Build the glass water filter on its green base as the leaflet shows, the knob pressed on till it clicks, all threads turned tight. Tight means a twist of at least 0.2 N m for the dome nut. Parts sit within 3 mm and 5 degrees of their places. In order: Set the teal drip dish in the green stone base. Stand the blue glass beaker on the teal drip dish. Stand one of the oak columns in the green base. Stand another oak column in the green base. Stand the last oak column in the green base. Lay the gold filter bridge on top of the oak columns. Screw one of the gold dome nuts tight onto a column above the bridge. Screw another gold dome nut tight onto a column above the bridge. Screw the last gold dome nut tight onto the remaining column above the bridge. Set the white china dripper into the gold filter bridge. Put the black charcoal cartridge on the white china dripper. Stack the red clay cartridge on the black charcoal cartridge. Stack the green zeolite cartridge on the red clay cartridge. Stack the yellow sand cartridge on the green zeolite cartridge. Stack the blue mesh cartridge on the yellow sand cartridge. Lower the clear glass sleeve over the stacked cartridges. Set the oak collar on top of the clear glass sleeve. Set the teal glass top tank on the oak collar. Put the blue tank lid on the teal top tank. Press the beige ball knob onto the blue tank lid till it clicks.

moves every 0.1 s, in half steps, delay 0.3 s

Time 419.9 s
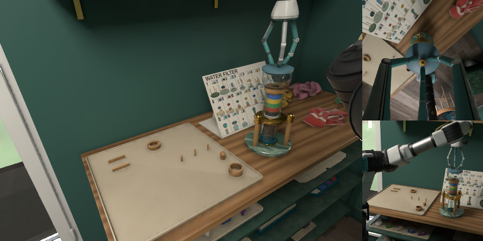C528 R584555456501600500571499429031t500478700i519511699m481511699e636486383

R449464475500516500500t500501500
R426510465500520500500
R407548458500522500500
R399568455500524500500e478512533
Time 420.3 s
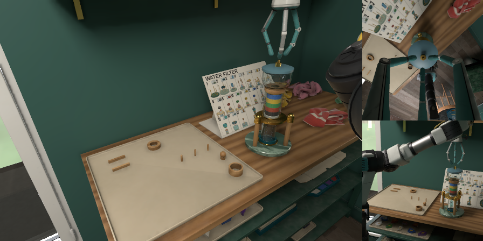C528 R583545455502600500569499427038t500474700i522512699m479512699e634482382

R397576451500524500500
R397580451502524501500
R400582453500524503500
R402586455500524503500
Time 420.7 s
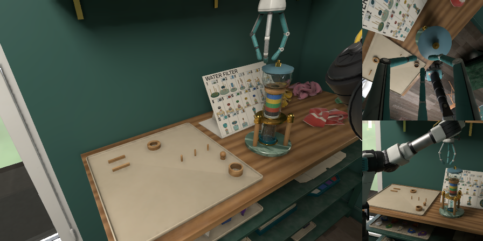C528 R569550449502600500559498419038t500475700i522512699m479512699e630480384

R409594458500526503500
R418602459500526503500
R429610465500526503500
R441618469499524502500
